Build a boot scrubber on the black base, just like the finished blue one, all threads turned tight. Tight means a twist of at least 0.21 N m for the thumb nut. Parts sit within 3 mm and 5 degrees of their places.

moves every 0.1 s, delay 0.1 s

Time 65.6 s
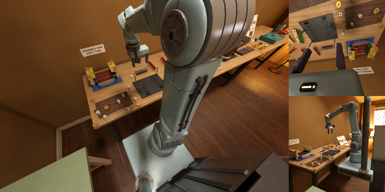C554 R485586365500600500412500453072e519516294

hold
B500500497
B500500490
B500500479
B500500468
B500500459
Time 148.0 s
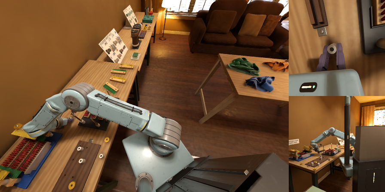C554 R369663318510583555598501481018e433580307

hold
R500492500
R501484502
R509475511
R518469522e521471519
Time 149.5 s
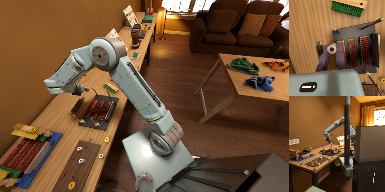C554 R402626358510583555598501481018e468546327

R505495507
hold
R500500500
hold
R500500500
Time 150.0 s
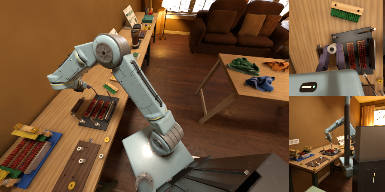C554 R405625360510583555598501481018e471544329

R500500503
R501501506
R502502511
R502503514
R502505512
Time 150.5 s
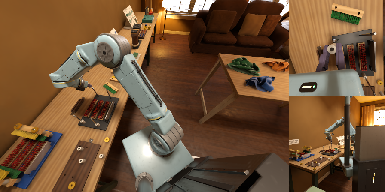C554 R405625364510583555598501481018e472544330

R502507508
R501507503501500500500
R500507501
R500506500
R500506500
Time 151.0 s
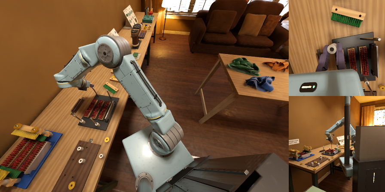C554 R406629367510583555598501481018e471546332

hold
hold
hold
R500506500
R500513500
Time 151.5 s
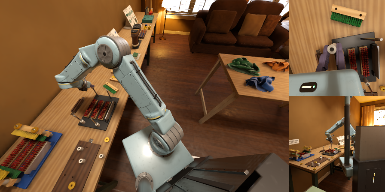C554 R406630367510583555598501481018e471547332

R500523500
R500530500e491515510
R500537500e489519512
R500538500e488521511
R500537499500500500500
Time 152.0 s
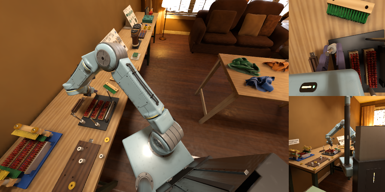C554 R406646367510583555598501481018e466554336

R500534500
R500525500
R500515500
R500507500
hold
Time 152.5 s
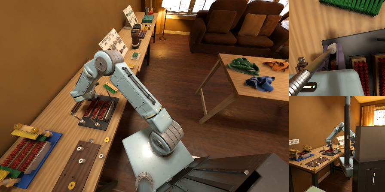C554 R406660367510583555598501481018e461563339

hold
R500500500500500500510
hold
hold
R500500500
hold
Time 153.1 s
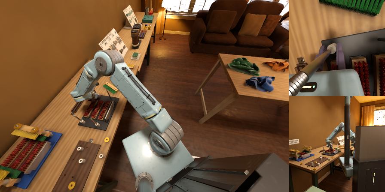C554 R406660367510583555598501481028e461563339

hold
R502493500
R503484499
R502469499
R501455500500500500506
R501444498e520471488
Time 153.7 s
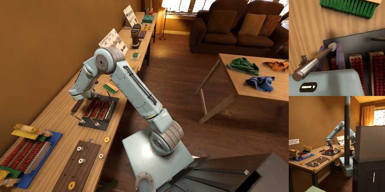C554 R406653367510583555598501481028e464558337

R500444492e519472486
R500453476
R500468458
R500483447
R500495441
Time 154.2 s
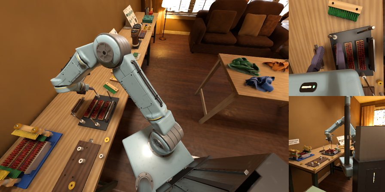C554 R407628359510583555598501481034e472543327

R500500440
R501501439e491496479
R501500439e490498480
R500501441
R500508442
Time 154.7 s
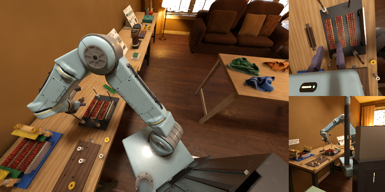C554 R407625323510583555598501481034e468539314

R500516443499500500500
R500523445
R501528446e472519481
R500530447e470523480
R500529449
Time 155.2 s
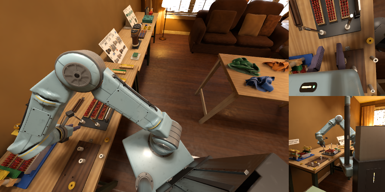C554 R407635292509583555598502481034e456544302

R500527451
R500525456
R501518468
R500511480
R500505492
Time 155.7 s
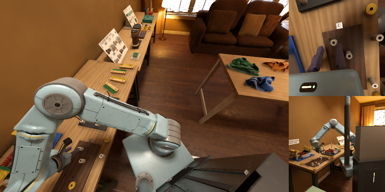C554 R407649267509583555598501481034e443556288

R500502497
hold
hold
R501503506
R502507511
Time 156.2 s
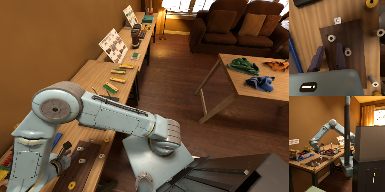C554 R407650265509583555598502481034e442557287

R502514514e496508512
R502521512
R502522508
R500518503
R496511501
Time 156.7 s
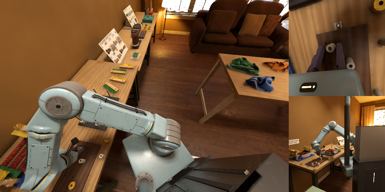C554 R408659271509583555598502481034e439561291

R494505501
R496501500
R498500500
hold
R500500500500500500466
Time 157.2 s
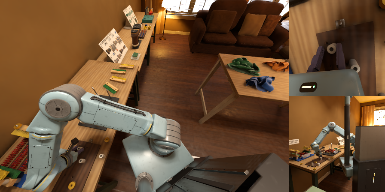C554 R406661271509583555598502481034e438564291

hold
hold
hold
hold
hold
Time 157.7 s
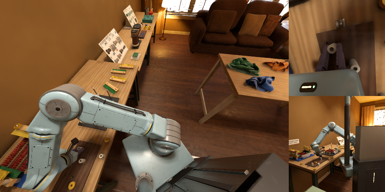C554 R406661271509583555598502481019e438564291

hold
hold
R500493500
R501484502
R503473510
R506466520
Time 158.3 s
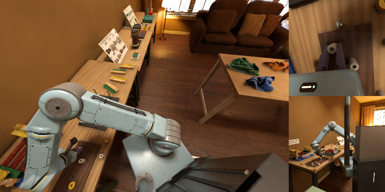C554 R406659271509583555598501481019e439561291

R509462531e527469522
R511462539
R512462542
R513462542
R513463542500500499500
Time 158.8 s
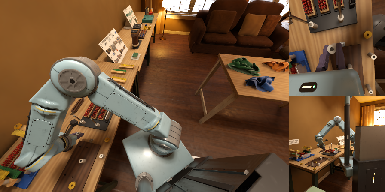C554 R411638289509583555598502481019e455544301

R513466545
R514478548
R516491553e529489520
R516499556
R516501556
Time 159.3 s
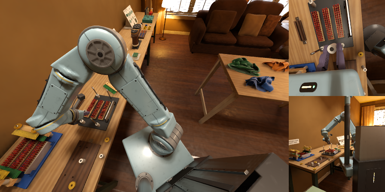C554 R419624315510583554598501481019e475533311

R517502555
R516502555
R515501552
R513501545
R510501533
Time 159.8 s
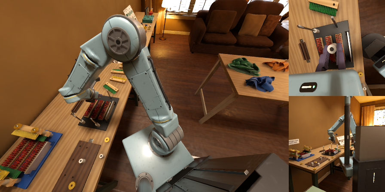C554 R428624345510583554598500481019e486531320

R506501521
R503500509
hold
R500500500
hold
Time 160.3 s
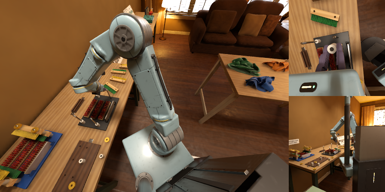C554 R431625355510583555598500481019e489531323

hold
R500500502
R501501506
R502502511
R503502514500501500500
R503504512e502504509
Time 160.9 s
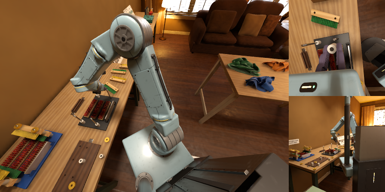C554 R432625358510583555598500481019e489531324

R501507507
R501508503
R500507501
R500506500
R500506500
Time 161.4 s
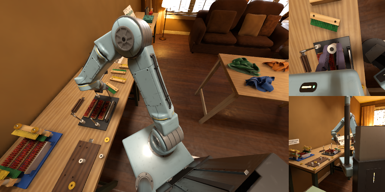C554 R433628362511583554598500480019e489533328

hold
hold
hold
R500505500
R500513500
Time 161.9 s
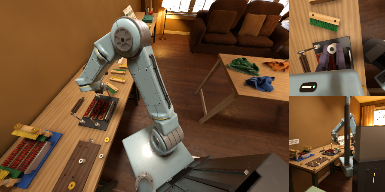C554 R433630362511583555598500480019e488534328

R500523500
R500530500
R500536500
R500539500e483522518
R500537500e484523518
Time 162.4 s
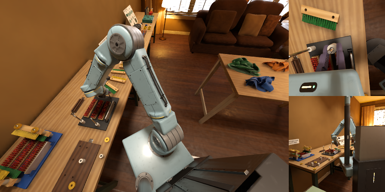C554 R433644362511583554598500480019e482541333

R500534500
R500525499
R500516499
R500507500
hold
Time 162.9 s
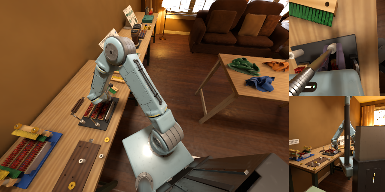C554 R433659362511583555598500480019e474551340

hold
hold
R500500500500500500510
R500500500500500500509
hold
hold
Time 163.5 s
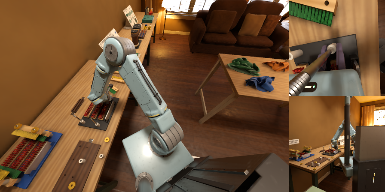C554 R433660362511583555598500480028e474551340

hold
hold
R502494500
R503485500
R502469499
R501455499500500500540
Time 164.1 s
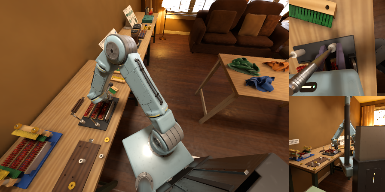C554 R434655362511583555598500480028e476549339

R500445500500500500540e528469479
R500445501500501500540e528472479
R501454502499508500533
R501466504498517500500
R501483507497525501500
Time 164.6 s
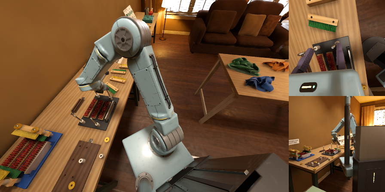C554 R434628362515584553596501472070e488534328

R502496507497531502500
R501502507497534502500
R501503507497535502500
R501505507497534502500e490516517
R500506507498534503500
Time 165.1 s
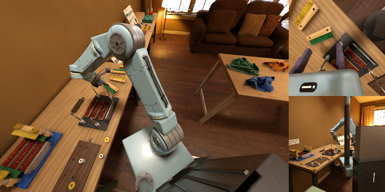C554 R435626366537587531562501422071e484538331

R500507508498534503500
R500506507499534503500
R500507507499534504500
R499507506500533504500
R498507508500534504500
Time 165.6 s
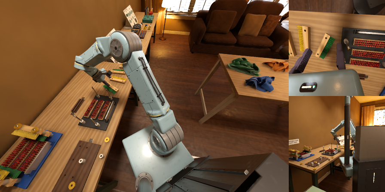C554 R435630369542591502501501400071e480546340

R498508508500534504500e505512515
R498507507501533503500e507510514
R498507507502534503500
R497507508502534503500
R497507509502533503500
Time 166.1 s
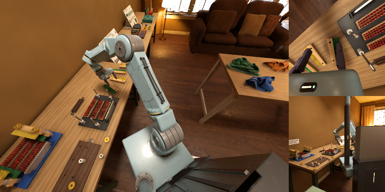C554 R433634373529594480440502420071e483552347

R497507509503534503500
R497507509504534503500
R497507510504534502500
R497507510503534501500
R498507510503534501500
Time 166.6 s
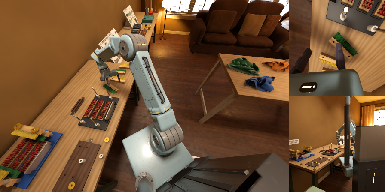C554 R432638379509596474404501473071e486552349

R498507510504534501500
R498506510504535500500e503496498
R497506511504535499500e501496497
R499507511504534499500e498496496
R498507510504534498500e495496494
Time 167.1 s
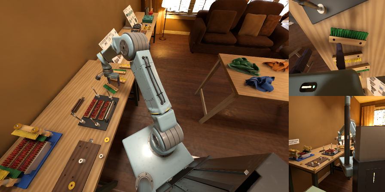C554 R430642384493598481408501538071e487551349

R498506510503534498500e492498493
R499507511503534498500
R499507511503534497500
R499506511502534497500
R499506511502534497500
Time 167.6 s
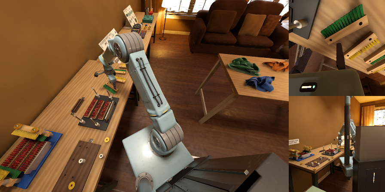C554 R430645390489599494450500586071e482549345

R500507511501534496500
R500507510501534496500
R500507510501534496500
R500506509500534496500
R500507509499534496500e485511499
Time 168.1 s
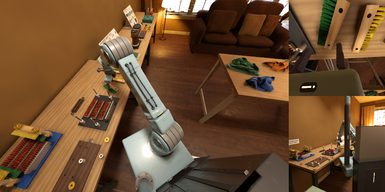C554 R429649396494600501514499599071e473552340

R500507509499531497500
R500506509499528497500
R499504505499520498500
R500502503499513499500
R501501502500506500500
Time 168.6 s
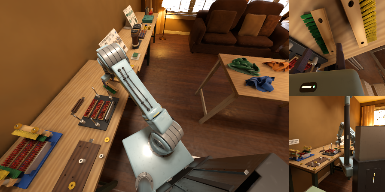C554 R429652400500600500560500580071e465559340

hold
hold
hold
R498505498
R497511496
R496519495500499500500
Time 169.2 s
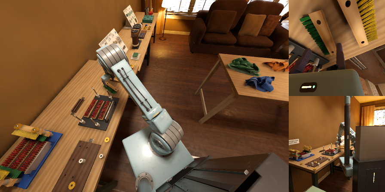C554 R429653400500600501563499578071e464560340

R497524495
R498524497
R499518499
R498510497
R496504495500499500500
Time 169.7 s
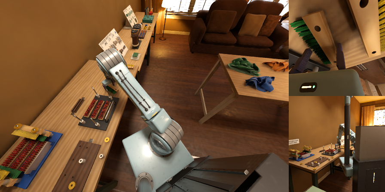C554 R428664398500600501562499579071e461565342

hold
R499500499
R500500500500500500460
R500500500500500500460
R500500500500500500460
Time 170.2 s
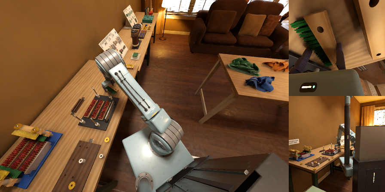C554 R427665397500600501561499579070e460565341

R500500500500500500460
R500500500500500500490
R500500500500500500490
R500500500500500500490
hold
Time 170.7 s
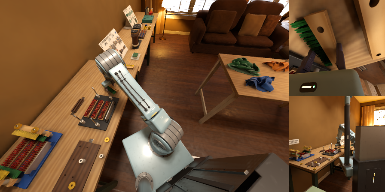C554 R427665397500600501561499579056e460565341

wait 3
R500492500
R500482499
R497467494500498500500
R495455489500497500500
R493447485500495500500
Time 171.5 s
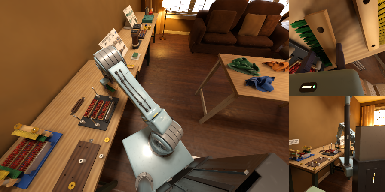C554 R426655395500600501560499580056e462561338

R492444483499494499500e512472480
R490446480499493499500e512474480
R487450474500491500500e510476477
R481469462500487500500
R476487452500483500500
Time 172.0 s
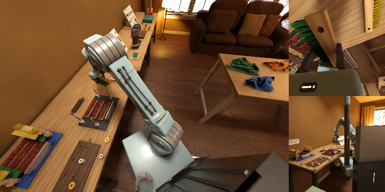C554 R420626383500600501547499588056e468545326

R475498450500482500500
R478500454500484500500
R485503466500488499500
R491504480499493500500
R496503492
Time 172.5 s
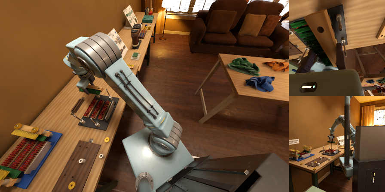C554 R409626360501600501521499598056e466540314

hold
hold
hold
R503500504
R508501508
R514501513501499500500
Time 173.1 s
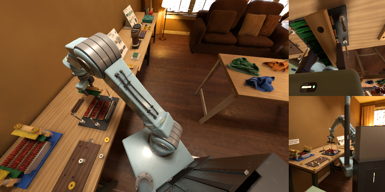C554 R409626360500600500520500598056e466540314

R517502517
R516505515
R511508511
R505507505
R502507502
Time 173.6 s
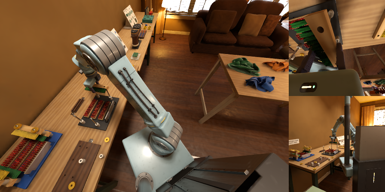C554 R416629367500600501519499598056e469539317

R500506500
R500505500
R500503500
hold
hold
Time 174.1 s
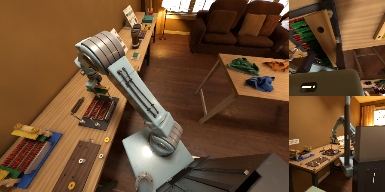C554 R417632367500600501519499598056e468540318

hold
R500505500
R500512500
R500523500
R500532500
